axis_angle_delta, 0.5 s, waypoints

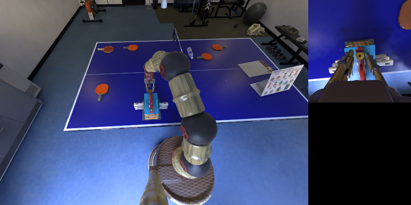R 644 195 229, -1 -1 -100, -6 -100 1, 39. Base. Head -3 60. Camera 46 192 1038, 49 -3 -87, -5 -100 0

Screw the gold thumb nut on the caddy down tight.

position: 0.1 0.0 0.0; rotation: 0.01 0.00 1.00 24.1
base: 0.1 0.0 0.0
